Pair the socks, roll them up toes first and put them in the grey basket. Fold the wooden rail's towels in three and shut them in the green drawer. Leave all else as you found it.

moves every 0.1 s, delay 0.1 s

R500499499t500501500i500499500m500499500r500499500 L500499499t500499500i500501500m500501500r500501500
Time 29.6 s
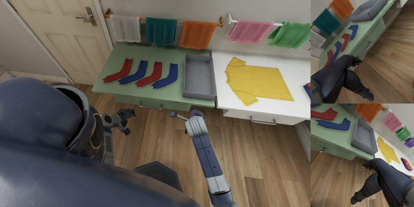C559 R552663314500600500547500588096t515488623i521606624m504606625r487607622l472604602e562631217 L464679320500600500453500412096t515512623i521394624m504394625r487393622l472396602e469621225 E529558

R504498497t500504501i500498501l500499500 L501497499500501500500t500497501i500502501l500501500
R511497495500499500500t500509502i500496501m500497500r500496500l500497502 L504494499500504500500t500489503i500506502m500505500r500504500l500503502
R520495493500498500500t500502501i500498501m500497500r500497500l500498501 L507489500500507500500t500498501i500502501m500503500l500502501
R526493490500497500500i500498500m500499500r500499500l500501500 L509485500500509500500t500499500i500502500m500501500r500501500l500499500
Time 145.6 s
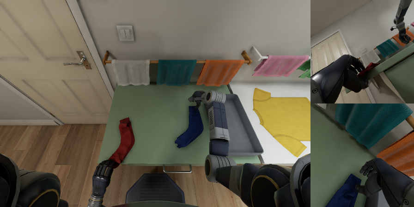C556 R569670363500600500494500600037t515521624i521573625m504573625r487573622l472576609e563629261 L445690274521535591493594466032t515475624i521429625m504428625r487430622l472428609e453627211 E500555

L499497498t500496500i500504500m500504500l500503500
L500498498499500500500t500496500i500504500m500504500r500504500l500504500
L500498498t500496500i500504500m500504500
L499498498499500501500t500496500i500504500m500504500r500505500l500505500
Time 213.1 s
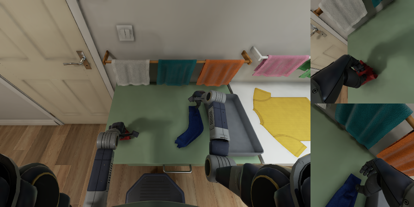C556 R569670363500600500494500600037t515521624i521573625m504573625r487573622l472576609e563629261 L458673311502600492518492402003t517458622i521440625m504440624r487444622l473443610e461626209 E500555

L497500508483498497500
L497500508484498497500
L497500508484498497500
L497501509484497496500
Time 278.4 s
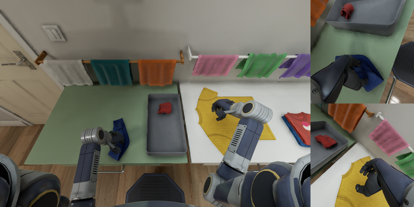C556 R585646330500600500490500600037t515521624i521573625m504573625r487573622l472576609e560632244 L450681295483595472449467420020t515471625i521436625m504435626r487435622l472433609e451628214 E500555

L500500499512500492500t500504500i500496500m500496500r500496500l500496500
L499500498512500492500
L499500498513500493500t500504500i500496500m500497500r500496500l500496500
L499501498513499493500
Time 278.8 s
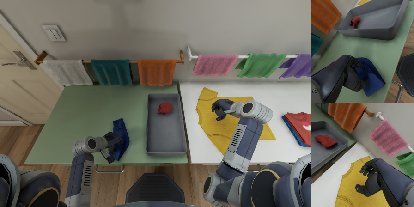C556 R585646330500600500490500600037t515521624i521573625m504573625r487573622l472576609e560632245 L450681296496600493446492416030t515475625i521431626m504430626r487430622l472428609e452624203 E500555

L499502497512500492500t500503500i500497500m500497500r500497500l500497500
L498503497512500492500t500503500
L498503497512500492500i500498500m500498500r500498500l500498500
L498502497511500493500i500499500
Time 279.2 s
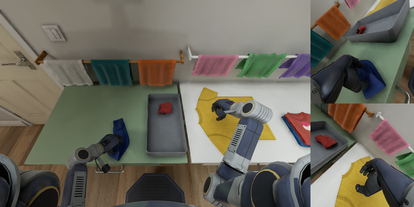C556 R585646330500600500490500600037t515521624i521573625m504573625r487573622l472576609e560632245 L450681296506599510447511416036t514478625i521428626m504428626r487427622l472425609e453621198 E500555

L499498497503500498500
L500494498495500503500
L500491498491500505500t501500500
L498489497491500505500
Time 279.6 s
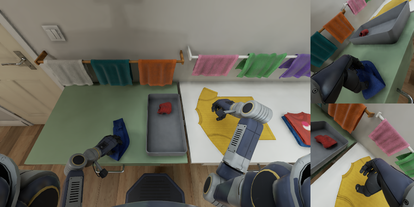C556 R585646330500600500490500600037t515521624i521573625m504573625r487573622l472576609e560632245 L450681295509598515447517417038t514479625i521427626m504427626r487426622l472424609e453620196 E500555

L498489496493500505500
L498492496495500504500
L499495497
L500498499
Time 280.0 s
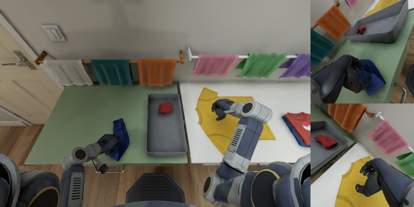C556 R585646330500600500490500600037t515521624i521573625m504573625r487573622l472576609e560632245 L449676293502600503447504415038t515479625i521427626m504427626r487426622l472424609e452621198 E500555

hold
hold
L500500500t500501500i500499500m500499500r500499500l500499500
L501501501501500499500t500504500i500497500m500496500r500497500l500497500
L502501502502500499500l500497500
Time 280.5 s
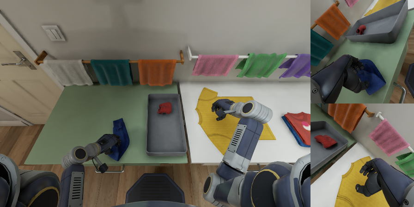C556 R585646330500600500490500600037t515521624i521573625m504573625r487573622l472576609e560632245 L449676293502600503447504415038t515480625i521426626m504427626r487426622l472424609e452621198 E500555

L502501503503500498500i500497500r500497500l500497500
L502501502503500498500t500504500i500496500m500497500r500496500l500496500
L502500502502500498500t500503500
L502500501502500498500t500505500i500495500m500495500r500495500l500495500
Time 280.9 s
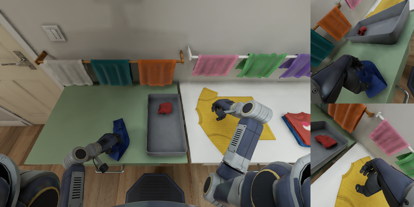C556 R585646330500600500490500600037t515521624i521573625m504573625r487573622l472576609e560632245 L450677295504600507447508416048t515484625i521422626m504422626r487421622l472419609e452621198 E500555

L501500500503500498500t500503500i500498500m500497500r500497500l500497500
L500500499505500497500t500504500i500496500m500496500r500496500l500496500
L500500498506500496500
L499499497509499494500
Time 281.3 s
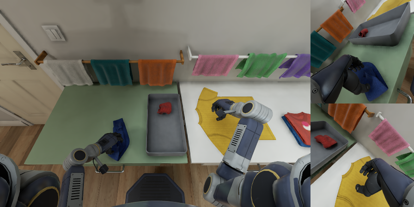C556 R585646330500600500490500600037t515521624i521573625m504573625r487573622l472576609e560632245 L451677296509599513447515416056t515489625i521417626m504417626r487417622l472414609e452620196 E500555

L498498496512500493500
L498498495512500493500
L498497494512500492500i500501500l501501500
L498497494512500492500
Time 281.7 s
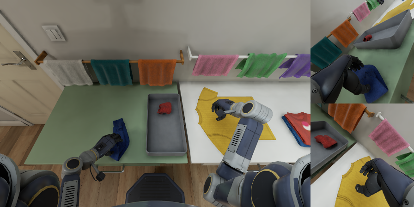C556 R585646330500600500490500600037t515521624i521573625m504573625r487573622l472576609e560632245 L451676295519594529450534420058t515490625i521416626m504416626r487416622l472413609e454618193 E500555

L498496494511500493500
L498497495508500495500
L499498496506500496500
hold
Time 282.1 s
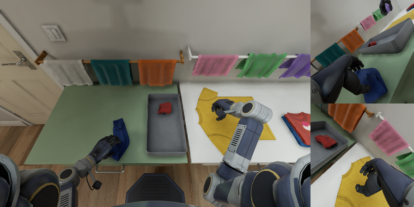C556 R585646330500600500490500600037t515521624i521573625m504573625r487573622l472576609e560632245 L450675293527586543454550427058t515490625i521417626m504416626r487416622l473414609e457617193 E500555

L500499499
hold
hold
L500499495499500501500e497496494
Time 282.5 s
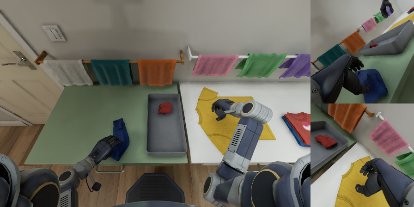C556 R585646330500600500490500600037t515521624i521573625m504573625r487573622l472576609e560632245 L450674293528585544455552428058t515490625i521417626m504416626r487416622l473414609e457617193 E500555

L499497492496500503500
L499496489494500504500
L499497488493500505500i500499500l500499500
L498499487492500506500
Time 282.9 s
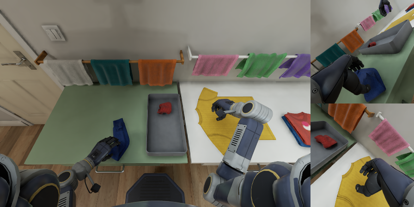C556 R585646330500600500490500600037t515521624i521573625m504573625r487573622l472576609e560632245 L450673290525589539453546425058t515490625i521417626m504416626r487416622l473414609e456615190 E500555

L497501489492500505500t500503500i500497500m500497500r500498500l500498500
L496507491493500504500l500498500
L496513492495500503500t500501500i500499500m500499500r500499500l500500499
L497516495i500501500l500501500
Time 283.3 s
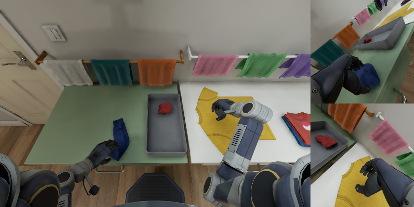C556 R585646330500600500490500600037t515521624i521573625m504573625r487573622l472576609e560632245 L448675285518594528450533420062t515492625i521415626m503414626r487414622l473412609e455612187 E500555

L499516499499500501500t500496500i500503500m501504500r500503500l500503500
L500513499t500496500i500501500m501502499
L500510499t501487499i500505500m500504499r500506500l500505500
L500506499502500499500t500499500i500500499m500501500
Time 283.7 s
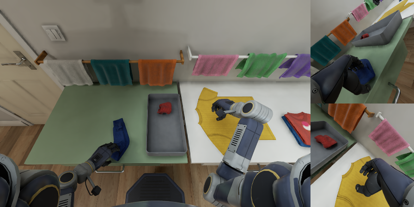C556 R585646330500600500490500600037t515521624i521573625m504573625r487573622l472576609e560632245 L448682284516595526449530419057t515489625i521416626m504417625r487417622l473415609e455614188 E500555

Lt500491499i500506500m500504500r500506500l500505500
L499501499502500499500t499501500i500503500r500502500l500502500
L499501499503500498500t500495500m500502500r500503500l500503500
L499501499503500498500t501485497i500508499m500505499r500503500l500504500
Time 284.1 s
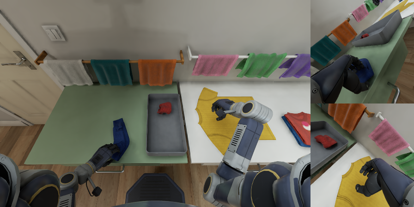C556 R585646330500600500490500600037t515521624i521573625m504573625r487573622l472576609e560632245 L448683284517594528450533420045t515481624i521421625m504420625r487422622l473420609e455614189 E500555

L499501499503500498500t501480496i500511498m500506499r500504500
L500500499503500498500t502473492i499516497m500509498r500504500l500504500
L500500499503500499500t502480494i499513498m500509499r500505500l500505500
L500500499502500499500t501488496i500509498m500508499r500506500l500506500
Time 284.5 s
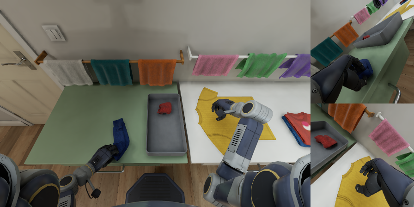C556 R585646330500600500490500600037t515521624i521573625m504573625r487573622l472576609e560632245 L448684284520592533451539422010t517457619i521435623m504429624r487427622l473425609e456615189 E500555

L500500499502500498500t500498501i500505500m500506500r500507500l500507500
L499500499503500498500t499502502i500503500r500506500l500506500
Lt499505503i500502500m500501501r500505500l500505500
L500500499502500499500t499506503i500501500r500505500l500504500
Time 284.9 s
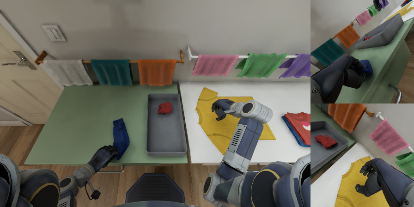C556 R585646330500600500490500600037t515521624i521573625m504573625r487573622l472576609e560632245 L447684284522591536452542423002t517454619i521438624m504435623r487434622l472432609e457615190 E500555

Lt499507503i500499501l500503500
Lt499506502l500503500
Lt499505502m500500501r500502499
L499500499t500504501i500499500
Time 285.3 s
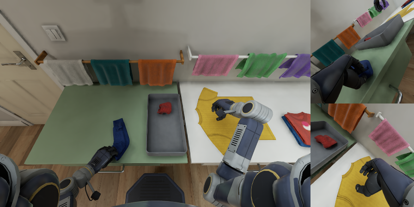C556 R585646330500600500490500600037t515521624i521573625m504573625r487573622l472576609e560632245 L448684284523590537452544424012t515463623i521437625m504435625r487439622l472437609e457615190 E500555

Lt500503501
Lr500501500l500501500
Li500499501
Lt500501500
L500500499501500499500t500503500r500497500l500497500
L500500499502500498500t500504501r500496500l500495500
